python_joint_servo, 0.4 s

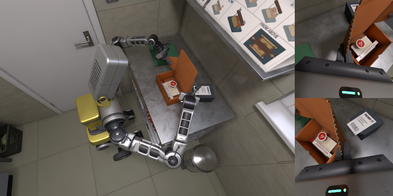R joints 86 46 -63 99 -94 69 7, 548 -124 154, 50 51 -70, 71 -70 0, 2. L joints 94 53 -76 94 -79 60 -10, 562 165 156, 48 -57 -67, -77 -64 -1, 2. Torso joints 275. Base. Camera 129 -431 933, 18 43 -88, 93 -38 0
right.servo_j([1.494, 0.806, -1.092, 1.731, -1.649, 1.211, 0.114])
right.gripper.move(0.002)
left.servo_j([1.646, 0.931, -1.323, 1.640, -1.381, 1.041, -0.166])
left.gripper.move(0.002)
torso.move(0.275)
base.move(0.000, 0.000, 0.000)

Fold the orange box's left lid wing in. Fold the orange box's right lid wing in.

right.servo_j([1.586, 0.724, -1.210, 1.903, -1.995, 1.361, 0.793])
right.gripper.move(0.000)
left.servo_j([1.748, 0.900, -1.438, 1.896, -1.855, 1.089, 0.641])
left.gripper.move(0.000)
torso.move(0.277)
